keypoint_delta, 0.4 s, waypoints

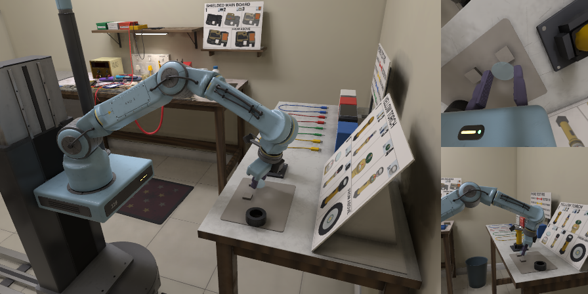R 108 497 804, -17 94 28, 65 -11 75, 38. Base. Camera 533, -2 44 90, 100 4 0

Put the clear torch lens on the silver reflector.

R508404546517506462491512470 B500500500
